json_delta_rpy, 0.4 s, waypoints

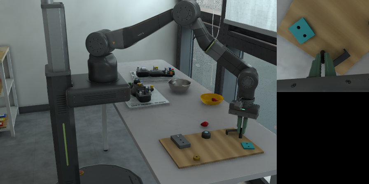R 556 -468 45, 0 0 -100, -68 74 0, 7. Base. Camera -165 -1411 637, 26 90 -35, 96 -28 0

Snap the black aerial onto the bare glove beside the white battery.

{"arm": {"position": {"x": -0.3, "y": 6.6, "z": 26.2}, "rotation": {"roll": 0.0, "pitch": 0.0, "yaw": -0.2}, "grip": 0.00}, "base": {"forward": 0.1, "left": -0.1, "turn_left": 0.0}}
